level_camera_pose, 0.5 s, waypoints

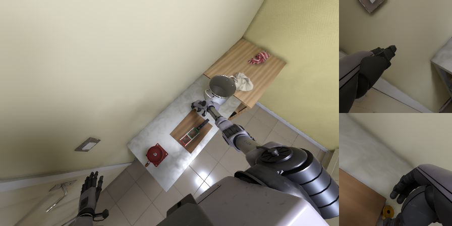R 241 968 412, 0 100 0, -72 0 70, 35, tips 15 22 124, 23 72 125, 5 72 125, -11 40 66, -27 38 59. L -365 726 -171, 0 100 0, 53 0 -85, 29, tips 55 -104 74, 30 -143 97, 5 -154 102, -20 -144 97, -44 -119 89. Base. Head -32 69. Camera 1005, 0 93 36, 100 0 0
R560742353500600500428500570035t500500500i500500500m500500500r500500500l500500500 L409681207500600500553500415029t500500500i500500500m500500500r500500500l500500500 B500500500 E500500

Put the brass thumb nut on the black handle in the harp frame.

R561748353500600500428500570034i501501500m500501500 Li500499500m500501500l499498497
